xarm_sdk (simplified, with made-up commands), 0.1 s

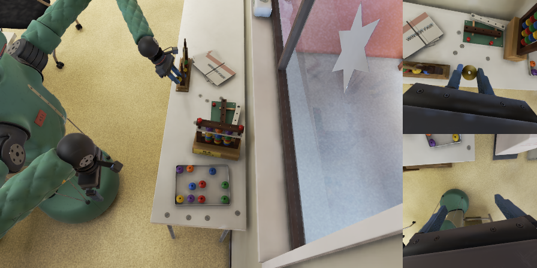R 470 -403 385, 0 0 -100, 0 -100 0, 110. L 734 151 198, 55 -16 -82, -28 -96 0, 33. Base. Camera 731 -736 1221, 7 49 -87, 99 -10 3
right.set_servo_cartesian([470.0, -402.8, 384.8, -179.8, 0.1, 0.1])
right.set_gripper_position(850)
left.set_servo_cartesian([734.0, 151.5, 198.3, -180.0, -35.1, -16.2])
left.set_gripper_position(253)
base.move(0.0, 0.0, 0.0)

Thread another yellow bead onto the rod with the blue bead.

right.set_servo_cartesian([469.9, -402.3, 384.9, -179.9, 0.2, 0.0])
left.set_servo_cartesian([745.6, 211.9, 208.2, -180.0, -35.0, -20.7])
left.set_gripper_position(11)
base.move(0.1, 0.0, 0.0)
